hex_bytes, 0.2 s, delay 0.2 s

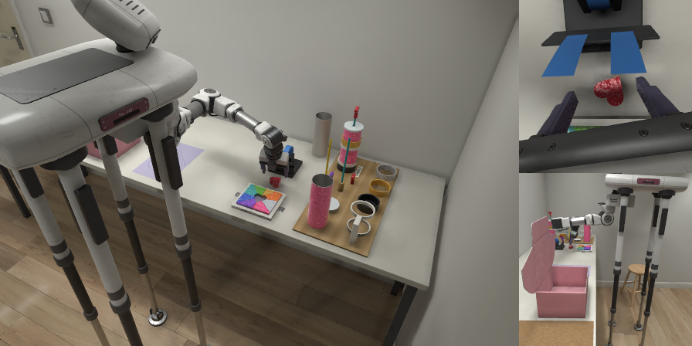R 69 942 1224, 8 95 30, 96 1 -28, 84. Base. Camera 1003, 0 61 79, 100 0 0

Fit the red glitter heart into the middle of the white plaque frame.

7DC80F868800800800761800800800
